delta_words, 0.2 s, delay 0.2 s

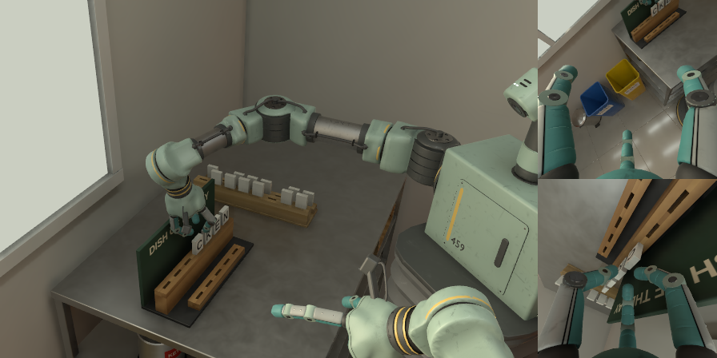R -128 834 1068, 20 93 31, -92 8 38, 26, tips 0 -24 147, 16 10 146, -16 11 147. L 114 628 558, -58 64 49, 61 -5 79, 142, tips 0 82 147, 71 -41 147, -71 -41 147. Base. Camera 991, 3 54 84, 100 -6 0

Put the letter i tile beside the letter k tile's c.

R right 15 up 54 away 34 ccw 18 tipleft 1 open 7t500500500i505502501m496501500 L right 0 tipaway 0 B500500500
